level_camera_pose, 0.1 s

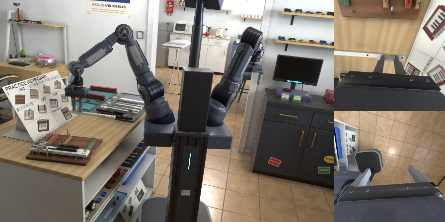R 564 436 1765, 0 100 0, 100 0 6, 110. L -444 574 1452, 0 100 0, -99 0 15, 27. Base. Camera 1544, 3 35 93, 100 -8 0
R641609691500600500600500506110 L389643613500600500401500515027 B500500500

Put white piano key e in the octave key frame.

L385643598500600500401500513000
